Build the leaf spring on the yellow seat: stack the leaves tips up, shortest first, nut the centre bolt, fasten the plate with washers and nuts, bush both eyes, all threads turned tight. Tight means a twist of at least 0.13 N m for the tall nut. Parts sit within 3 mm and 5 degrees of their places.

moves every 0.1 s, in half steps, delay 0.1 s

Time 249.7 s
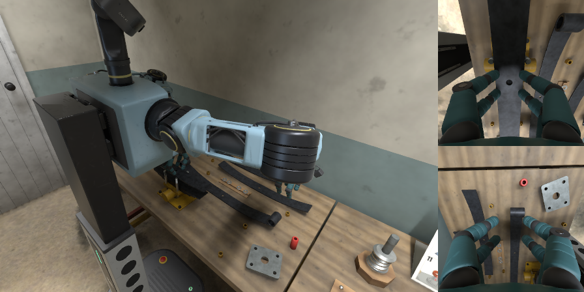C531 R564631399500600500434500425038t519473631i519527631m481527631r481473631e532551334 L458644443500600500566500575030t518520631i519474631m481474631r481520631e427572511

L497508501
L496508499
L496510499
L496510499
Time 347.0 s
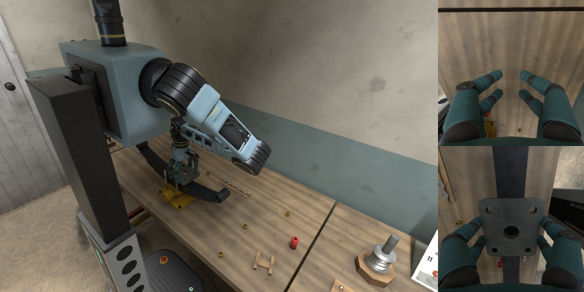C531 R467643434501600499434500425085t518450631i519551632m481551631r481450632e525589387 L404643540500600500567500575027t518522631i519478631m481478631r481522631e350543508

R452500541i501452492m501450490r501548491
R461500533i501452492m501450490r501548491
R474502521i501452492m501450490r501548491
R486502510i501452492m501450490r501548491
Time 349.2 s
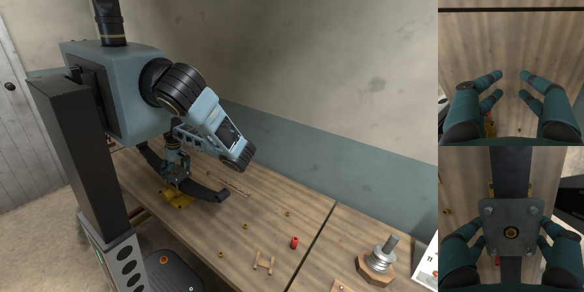C531 R457650443500600499435499424085t518450631i519551632m481551631r481450632e517593395 L404643540500600500567500575027t518522631i519478631m481478631r481522631e350543508

hold
R499502497500500500500
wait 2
R499504497t500516501i501475500m501474500r501525500
Rt500499500i500499500m500501500r500501500
R499502497t500498500i500502500m500502500r500498500
R499500497t500496500i500504500m500504500r500496500
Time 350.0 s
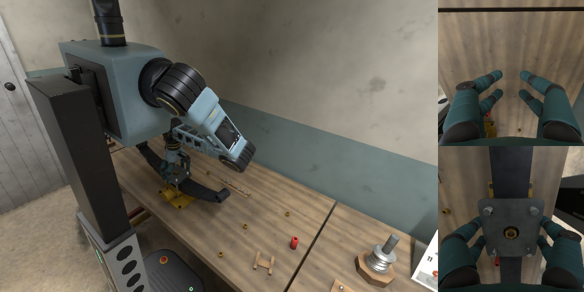C531 R457651443500600500435500424087t518449631i519552632m481552631r481449631e517593395 L404643540501600500567500575027t518522631i519478631m481478631r481522631e350543508

Rt500493500i500507500m500506500r500494500
R501494498t500493500i500507500r500493500
R501480496t500496500i500502500m500503500r500497500
R503464497t500507500i500494500m500493500r500506500
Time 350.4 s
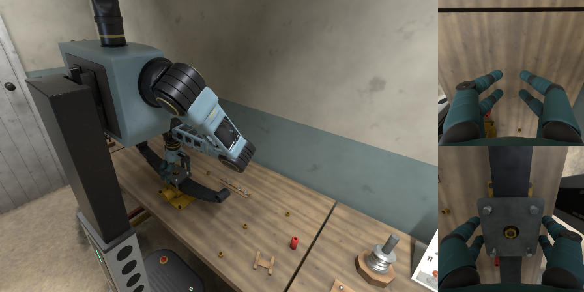C531 R457651443500600499435499424100t518442631i519558631m481558631r481443631e517593395 L404643540501600500567500575027t518522631i519478631m481478631r481522631e350543508

R516440503502500501500t500513500i500489500m500488500r500512500
R531424513503500503500t500512500i500489500m500488500r500511500
R560430529505500504500t500512500i500490500m500488500r500511500
R587448543504500506500t500512500i500489500m500488500r500511500
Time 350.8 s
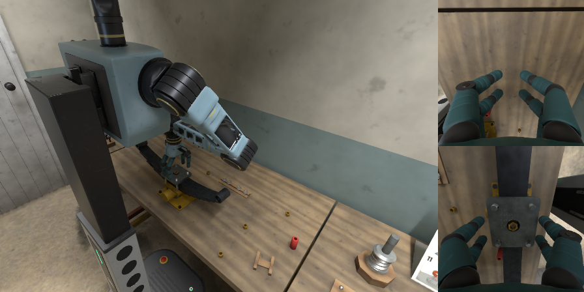C531 R459643443499600500435500424083t518452631i519551632m481549631r481450631e519591395 L404643540501600500567500575027t518522631i519478631m481478631r481522631e350543508

R609476552504500506500t500512500i500489500m500488500r500511500
R616498557504500506500t500512500i500489500m500488500r500511500
R616522557507500505500t500512500i500489500m500488500r500511500
R611542553507502505500t500512500i500489500m500488500r500512500
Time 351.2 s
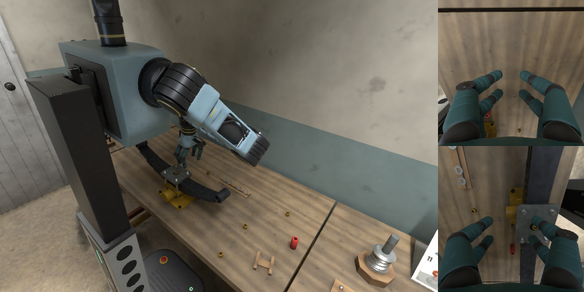C531 R474638451496600503435499424058t518465631i519539632m481537631r481462631e527586393 L404643540501600500567500575027t518522631i519478631m481478631r481522631e350543508

R603562551507502505500t500512500i500488500m500488500r500512500
R594578545507502505500t500505500i500487500m500489500r500513500
R586592540507500505500t500505500i500492500m500495500r500506500
R579600536507500505500i500493500m500496500r500506500
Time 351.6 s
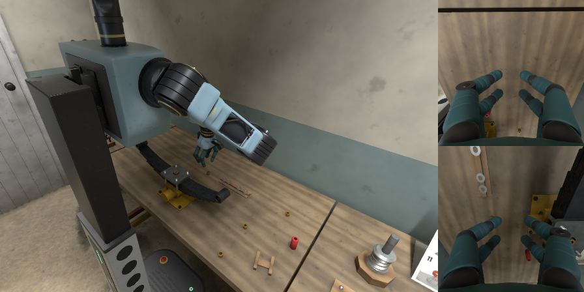C531 R488644459493600505434499425035t518478631i519528632m481525631r481473632e530583390 L404643540501600500567500575027t518522631i519478631m481478631r481522631e350543508

R571602533507500505500t500504500i500495499m500496499r500504499
R566598529t500508497i500488496m500488496r500512496
R553580523506500502500t501500500i500498500m500499500r500501500
R541560516t500498500i500501500
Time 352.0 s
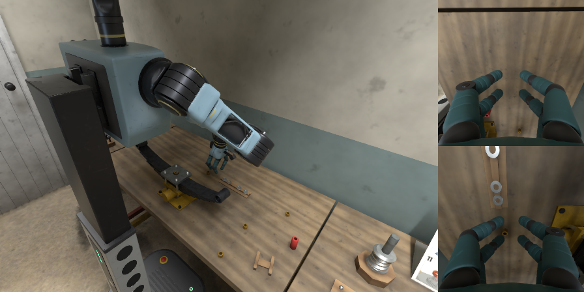C531 R501660466490599507434499425022t518482631i519520631m481519631r481480631e528585392 L404643540501600500567500575027t518522631i519478631m481478631r481522631e350543508

R525536509
hold
R504506499r500499500
hold
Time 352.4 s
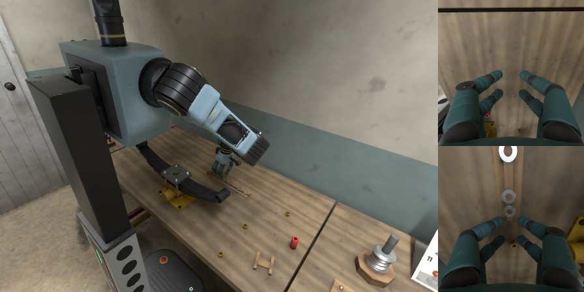C531 R507670469489599509434499425022t519481631i519519631m481518631r481481631e526586394 L404643540501600500567500575027t518522631i519478631m481478631r481522631e350543508

hold
hold
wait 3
R501510498502500501500i500498500m500498500r500502500
R501520498t500504499i500493498m500493498r500508498
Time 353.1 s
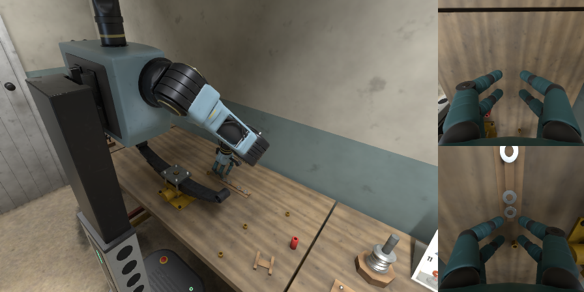C531 R508670469489599509434500425022t518481631i519519631m481519631r481481631e525586394 L404643540501600500567500575027t518522631i519478631m481478631r481522631e350543508

R501530498t500501500i500499500m500498500r500502500
R501530498t500504499i500494498m500494498r500506498
R501522498t500502501i500498501m500498501r500503501
R499512497502498501500t500503501i500497501m500497501
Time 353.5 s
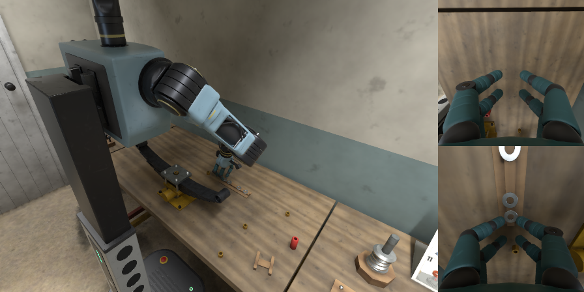C531 R508674469489599510434500425015t518484630i519515630m481514630r481486630e524587395 L404643540501600500567500575027t518522631i519478631m481478631r481522631e350543508

R501504498502500501500t500503501i500498501m500498501r500502501
Rt500504500i500497500m500496500r500504500
Rt500499500i500496500m500495500r500505500
R499500496500500500500
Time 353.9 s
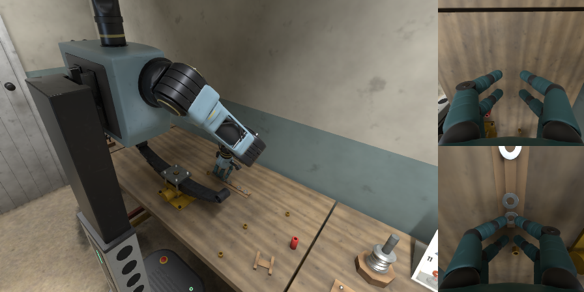C531 R508675470488599510434500424011t518487631i519513631m481511631r481489631e523588395 L404643540501600500567500575027t518522631i519478631m481478631r481522631e350543508

Ri500496500m500496500r500505500
Ri500495500m500495500r500504500
Ri500495500
R501498498i500495500
R497486497i500494500
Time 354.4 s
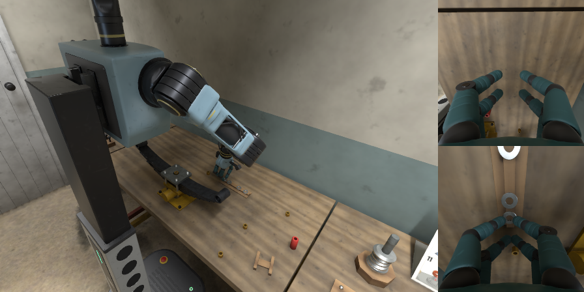C531 R508675469488599510435500424010t518484631i519510631m481507632r481493632e523588395 L404643540501600500567500575027t518522631i519478631m481478631r481522631e350543508

R486468497t500505499i500494498m500493497r500507497
R462444493t500509497i500490495m500487494r500514494
R434428490t500512495i500486491m500482490r500519490
R410420486t500503501i500501501m500498500r500502500
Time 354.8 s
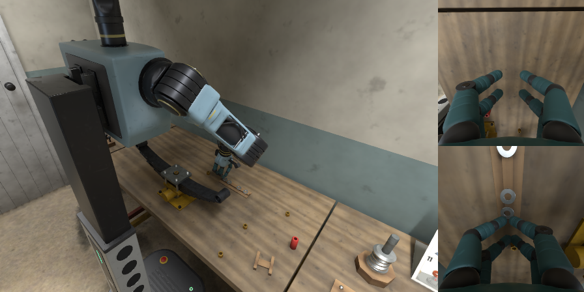C531 R506671469489599510435500424000t518488630i519503630m481506632r481494632e525587394 L404643540500600500567500575027t518522631i519478631m481478631r481522631e350543508

R396416483
R388416480t500502501
R387418478t500505500i500500501
R385420477t500506500
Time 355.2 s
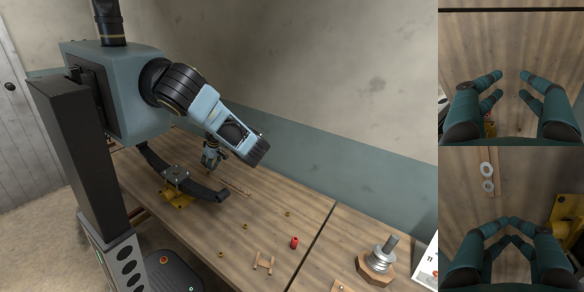C531 R493660468489599511434501424000t518490631i519504631m481507632r481493632e526587392 L404643540501600500567500575027t518522631i519478631m481478631r481522631e350543508

R388422476t500504498i500493497m500491496r500509496e484504528
R393430473t500504498m500492496
R400440472t500502498i500494497m500494497r500506497
R410454473t500504499i500494498m500493497r500507497
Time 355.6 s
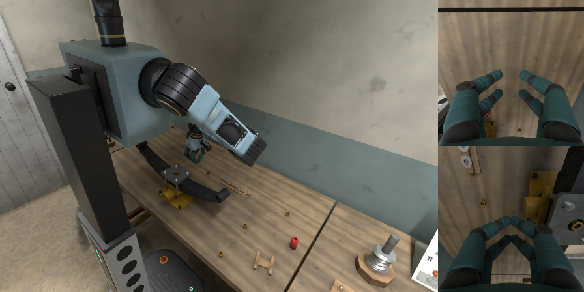C531 R473646464489599511434501425000t518492631i519505631m481506632r481494632e524588396 L404643540501600500567500575027t518522631i519478631m481478631r481522631e350543508

R418468474
R432480476499502502500i500495498m500493497
R442488478t500503498
R455494482m500494497
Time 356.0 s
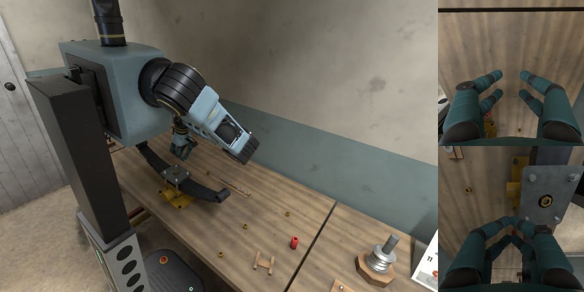C531 R461640461489599511434501424000t518492632i519505632m481506632r481494632e519590399 L404643540501600500567500575027t518522631i519478631m481478631r481522631e350543508

R467500486500500500500i500495497r500506497
R478500490
R486502493
R491500495
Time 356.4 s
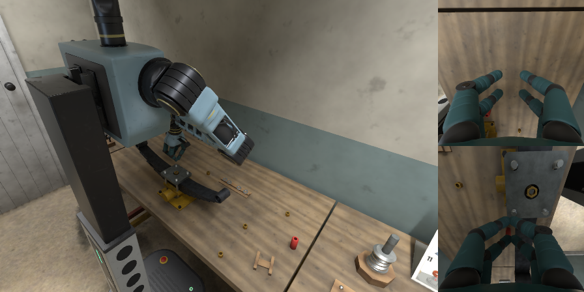C531 R453639458489599511434500425000t518492631i519505631m481506632r481494632e516591401 L404643540501600500567500575027t518522631i519478631m481478631r481522631e350543508

Rt500503499i500496498m500495497
Rr500505497
R499500496
hold
Rt500502499
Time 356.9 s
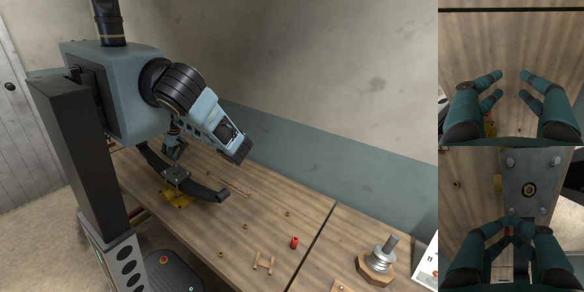C531 R452639458489599510434500425000t518492631i519505631m481506631r481494631e515591401 L404643540501600500567500575027t518522631i519478631m481478631r481522631e350543508

hold
hold
Rm500496498
Rr500504498
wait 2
R515490501t500501499i500498498m500498498r500502498
R535486504t500495500i500506500m500505500r500495500
R570492512t500489500i500514500m500513500r500487500
R600508518t500488501i500516501m500515501r500485501
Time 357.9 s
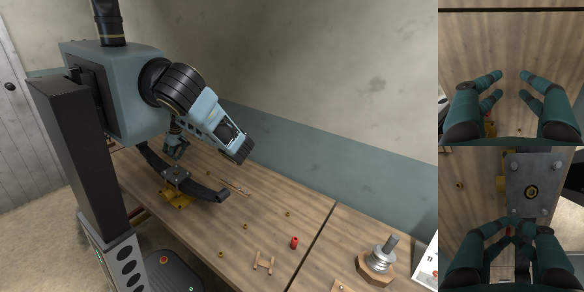C531 R455638458488599510434500425001t518490631i519507630m481508631r481492631e516591401 L404643540501600500567500575027t518522631i519478631m481478631r481522631e350543508

R621530523i500512500
R629548524t500497500i500506500m500506500r500494500
R629562524m500501500r500499500
R627574525
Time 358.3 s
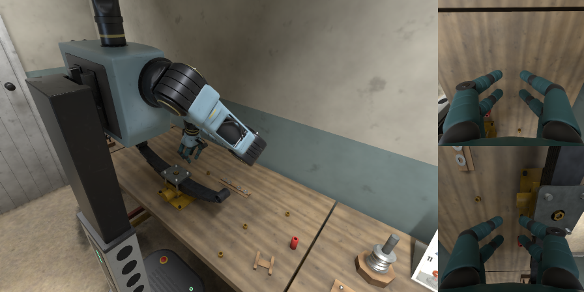C531 R473643462488599510434500425024t518480631i519520631m481521631r481479631e524587395 L404643540501600500567500575027t518522631i519478631m481478631r481522631e350543508

R621584523501500498500i500499500
R616590521m500499500r500501500
R612592520
R604588517
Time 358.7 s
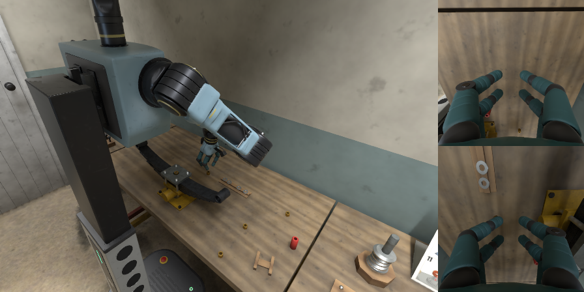C531 R490655466488599510434499425024t518480631i519520631m481520631r481480631e527585392 L404643540501600500567500575027t518522631i519478631m481478631r481522631e350543508

R588572514t500501500m500499500r500501500
R568552511
R542530506
R523514502501500498500
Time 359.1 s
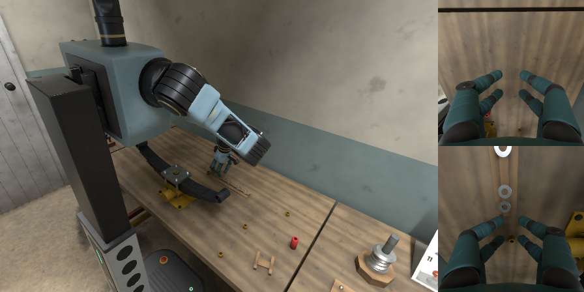C531 R506668469488599510434499425023t518481631i519519631m481519631r481480631e526586393 L404643540501600500567500575027t518522631i519478631m481478631r481522631e350543508

hold
R501500498
hold
hold
hold
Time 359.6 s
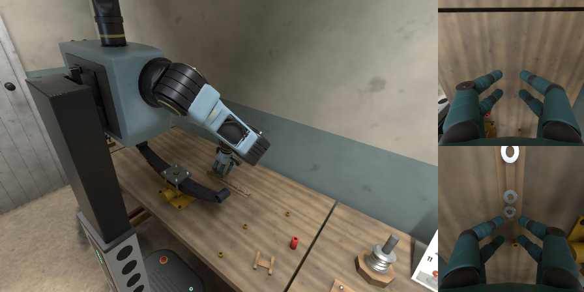C531 R508669470489599510434500425022t518481631i519519631m481519631r481481631e526586394 L404643540501600500567500575027t518522631i519478631m481478631r481522631e350543508

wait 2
R501512498t500501500i500499500m500498500r500502500
R502526501t500505499i500493499m500492498r500508498
R502536501t500501500i500499500m500498500r500502500
R503534499t500505499i500493498m500492498r500508498
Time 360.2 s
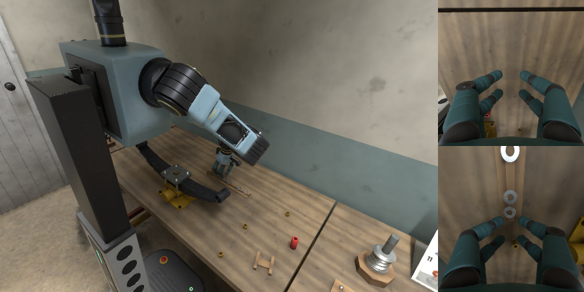C531 R508671470489599510434500425020t518482631i519518631m481518631r481482631e525586394 L404643540501600500567500575027t518522631i519478631m481478631r481522631e350543508

R503524499t500501501i500499501m500500501r500500501
Rt500503499i500495499m500495499r500505499
Rt500499501i500502501m500502501r500498501
Ri500501501
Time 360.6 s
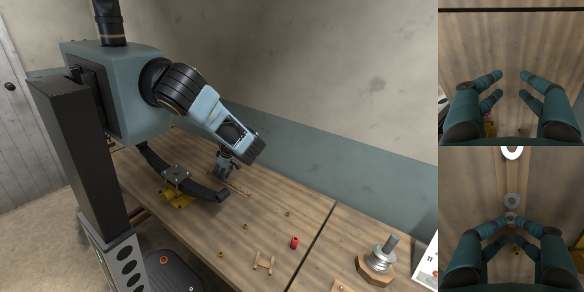C531 R508675470489599510434500425013t518485631i519514630m481513631r481487631e523588396 L404643540501600500567500575027t518522631i519478631m481478631r481522631e350543508

Rt500499501i500502501
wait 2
R499502497
R499504497m500495500r500505500
hold
R499502497502498501500
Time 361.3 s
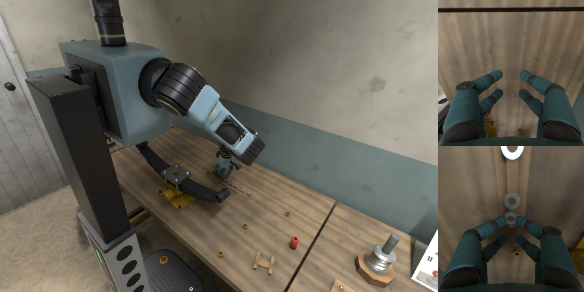C531 R508675470489599510434500425014t518485631i519515631m481514631r481486631e523588396 L404643540501600500567500575027t518522631i519478631m481478631r481522631e350543508

Rm500495500r500505500
R499502496499500502500m500495500r500505500
R499502496499500502500m500495500r500505500
Rt500503499i500497499m500498499r500502499
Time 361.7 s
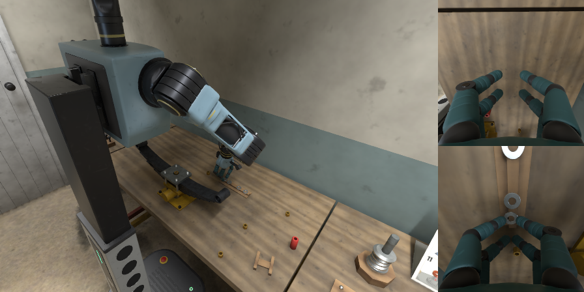C531 R508675470489599510435500424015t518485631i519515631m481508631r481492631e523588396 L404643540501600500567500575027t518522631i519478631m481478631r481522631e350543508

Rt500507498i500491497m500493496r500507496
hold
hold
Ri500493498m500493497r500507497
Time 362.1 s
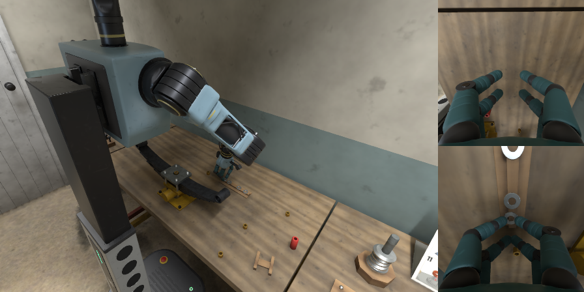C531 R508675470488599510435500424011t518487631i519514630m481506630r481494630e523588396 L404643540501600500567500575027t518522631i519478631m481478631r481522631e350543508

Rt500505498i500493497m500491496r500509496
Ri500492497m500490496r500510496
Rt500506498i500490497m500489495r500511495
Rt500507497i500489496m500488494r500512494
Rt500508497i500488495m500487493r500514493
hold
R497496497
R493480495
R475458493
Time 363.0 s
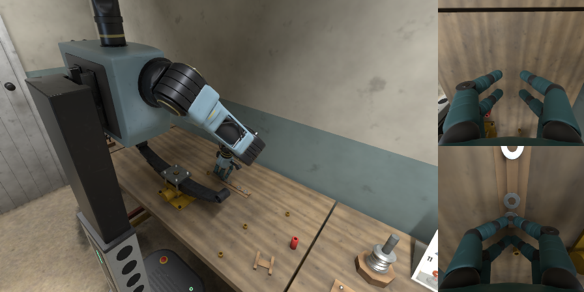C531 R508675470488599510435500424006t518489630i519510630m481506630r481494630e523588396 L404643540501600500567500575027t518522631i519478631m481478631r481522631e350543508

R451434489
R422420486
R403416481
R391416479
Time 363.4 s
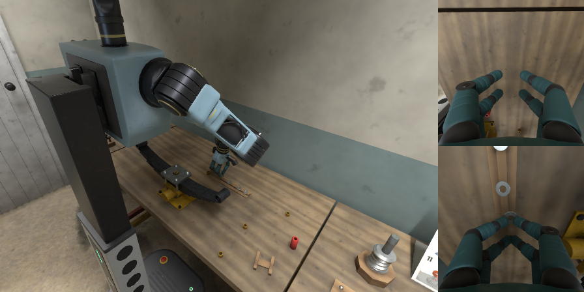C531 R502667469488599510435500424006t518489630i519511630m481506630r481494630e526586393 L404643540501600500567500575027t518522631i519478631m481478631r481522631e350543508

R388418476500500500500
R386420475
R386422473
R389428472
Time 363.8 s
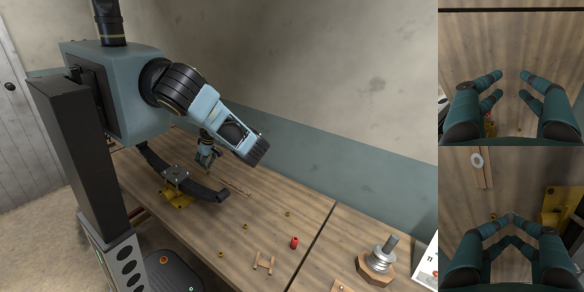C531 R485654466489599510434501424006t518489630i519511630m481506630r481494630e526587393 L404643540501600500567500575027t518522631i519478631m481478631r481522631e350543508

R395436472
R404450473
R414462474
R424474476
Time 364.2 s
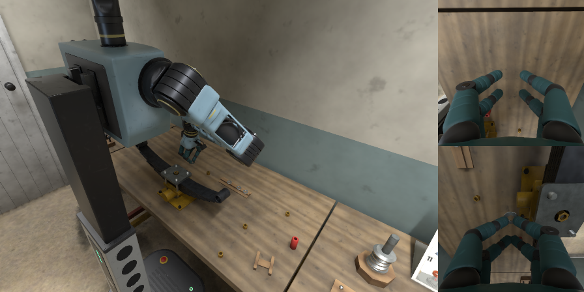C531 R469644462489599511434501424006t518489630i519511630m481506630r481494630e522589396 L404643540501600500567500575027t518522631i519478631m481478631r481522631e350543508

R434484477
R448492480
R461496484
R470500488
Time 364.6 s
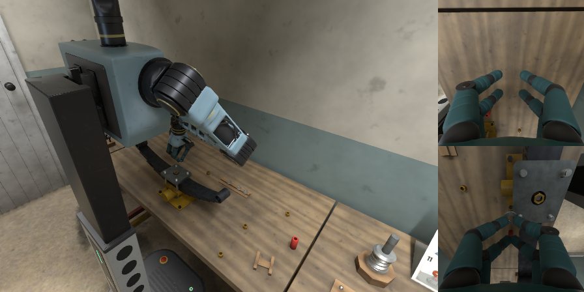C531 R456640459489599510434500425006t518489630i519511630m481506630r481494630e517591399 L404643540501600500567500575027t518522631i519478631m481478631r481522631e350543508

R480500491
R487502494
hold
hold
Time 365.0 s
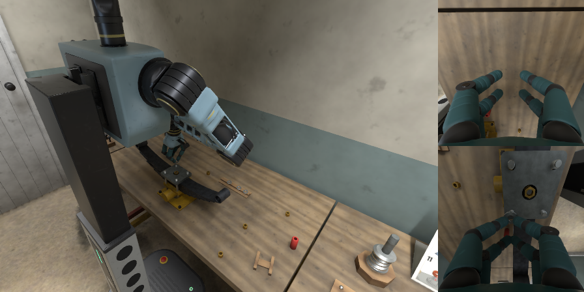C531 R452640457489599510434500424006t518489630i519511630m481506630r481494630e515592400 L404643540501600500567500575027t518522631i519478631m481478631r481522631e350543508

hold
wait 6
R499506497
R497514497
R497518497
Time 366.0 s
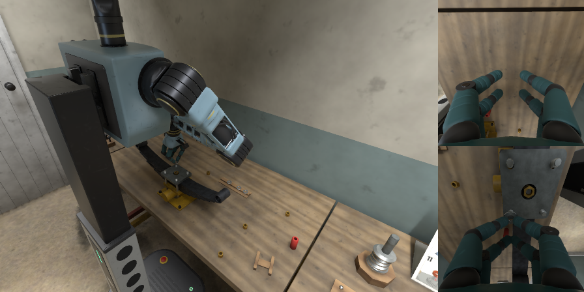C531 R452641457489599510435500424006t518489630i519511630m481506630r481494630e515592400 L404643540501600500567500575027t518522631i519478631m481478631r481522631e350543508

R499516497
R499514497
R501512498
R501512498
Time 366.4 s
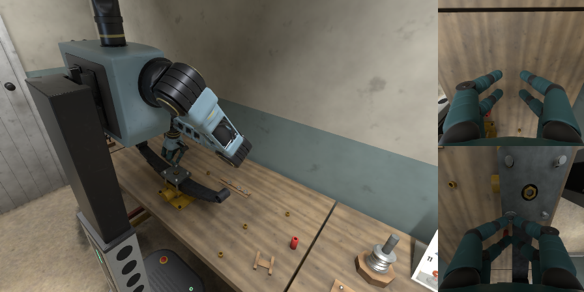C531 R452643457489599510435500424006t518489630i519511630m481506630r481494630e514593400 L404643540501600500567500575027t518522631i519478631m481478631r481522631e350543508

R501512498
hold
hold
R499500496
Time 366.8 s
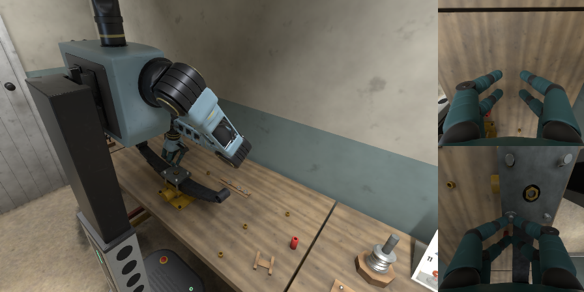C531 R452645457489599510435500424006t518489630i519511630m481506630r481494630e514593400 L404643540501600500567500575027t518522631i519478631m481478631r481522631e350543508

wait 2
Rm500487493
R499498497t500505498i500492497m500492496r500508496
Rt500498500i500501500m500504500r500496500
R499494497t500494501i500506501m500511501r500489501
R503480497t500492501i500509501m500513501r500487501
R513468500t500493501
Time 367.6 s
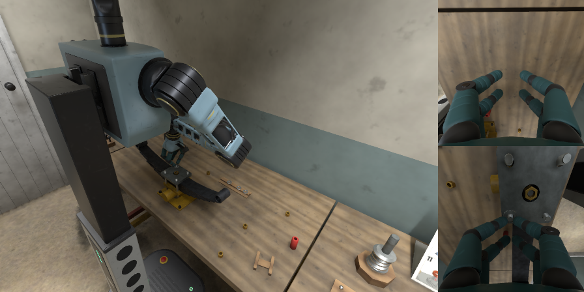C531 R451645457489599510435500424011t518486630i519513630m481511630r481489631e514593400 L404643540501600500567500575027t518522631i519478631m481478631r481522631e350543508

R544468509
R578480519t500499500
R609502523
R625520524
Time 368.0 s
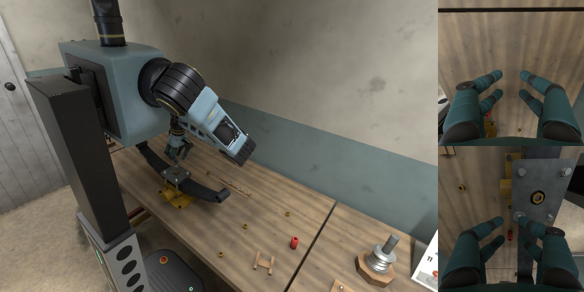C531 R459641459488599510435500424023t518481631i519519631m481519631r481481631e517591399 L404643540501600500567500575027t518522631i519478631m481478631r481522631e350543508

R630538522
R629548517
R625560512
R622568508501502498500
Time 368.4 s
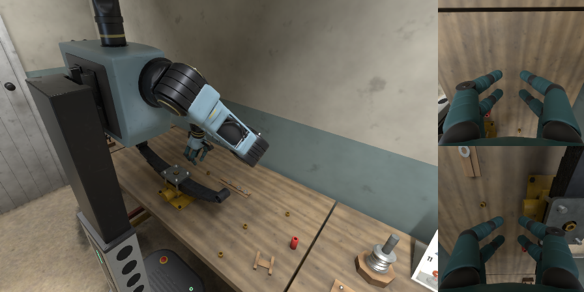C531 R479647463488599510435499424023t518481631i519519631m481519631r481481631e525587393 L404643540501600500567500575027t518522631i519478631m481478631r481522631e350543508

R620576503
R616580500
R613578499
R606574499
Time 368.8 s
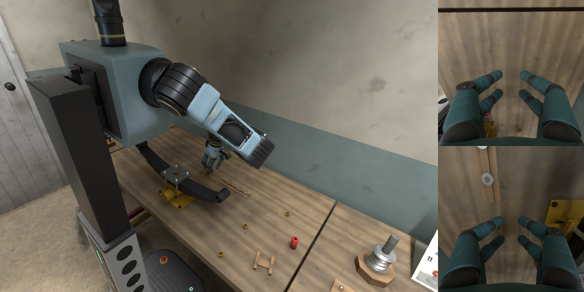C531 R496657464488599509434499425023t518481631i519519631m481519631r481481631e528585389 L404643540501600500567500575027t518522631i519478631m481478631r481522631e350543508

R589560499
R568544500
R540524499
R520510498
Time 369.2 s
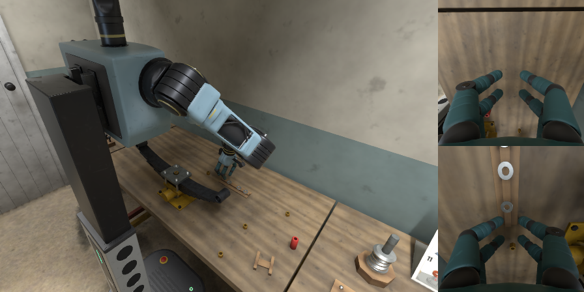C531 R512668465488599510434499425023t518481631i519519631m481519631r481481631e528585389 L404643540501600500567500575027t518522631i519478631m481478631r481522631e350543508

hold
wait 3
R501500498
hold
hold
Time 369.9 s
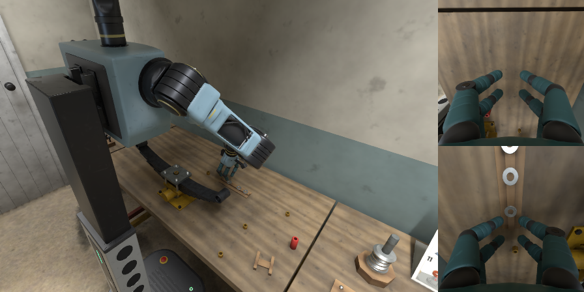C531 R513669465489599510434500425023t518481631i519519631m481519631r481481631e528585389 L404643540501600500567500575027t518522631i519478631m481478631r481522631e350543508

hold
R501512498t500502499i500498499m500497499r500503499
R501526496t500505499i500492498m500492498r500508498
R501534496t500501500i500498500m500498500r500503500
R499534496t500504499i500493498m500493498r500507498
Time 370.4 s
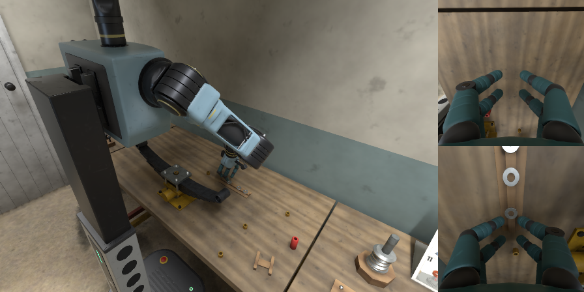C531 R514671465489599510434500425019t518482630i519518630m481517631r481483631e528585390 L404643540501600500567500575027t518522631i519478631m481478631r481522631e350543508

R499524497t500500501i500501500m500500501r500500501
R499514497t500504499i500495499m500494498r500506498
R499506497500498500500t500503501i500499502m500498501r500502501
Rt500499501r500503501
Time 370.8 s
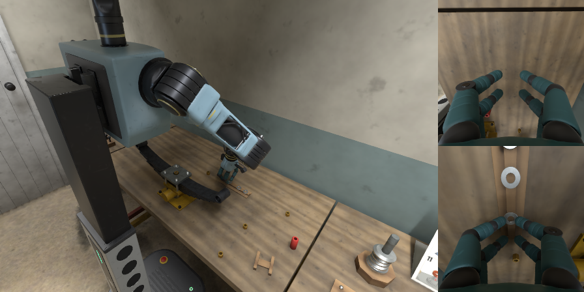C531 R513675465489599510434500425012t518485630i519513629m481512630r481488630e526587391 L404643540501600500567500575027t518522631i519478631m481478631r481522631e350543508

Ri500498502m500498502
R501502498t500498500i500496501m500497501r500503501
R501502498i500495500m500496500r500504500
Ri500495500m500495500r500505500
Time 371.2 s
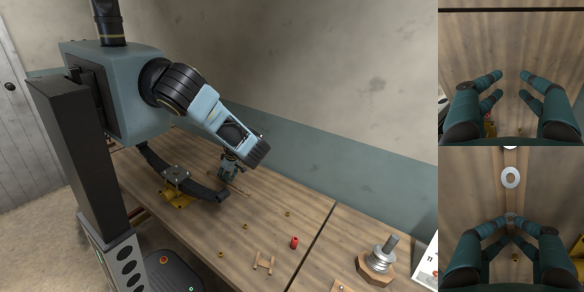C531 R513675465489599509435500424012t518484631i519512631m481510631r481491631e526587391 L404643540501600500567500575027t518522631i519478631m481478631r481522631e350543508

Ri500494500m500495500r500505500
hold
Ri500494500
R501502498t500505499i500493497m500493497r500507497
